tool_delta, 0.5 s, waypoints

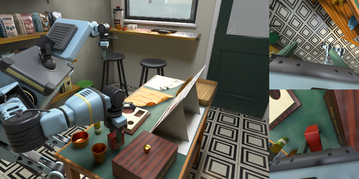R -79 541 627, 1 100 1, 65 0 -76, 37. L -221 391 1377, 0 100 0, 0 0 -100, 110. Base. Camera 606, 0 44 90, 100 -1 0

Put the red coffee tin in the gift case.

R590457470500500485490 L500500500 B500500500
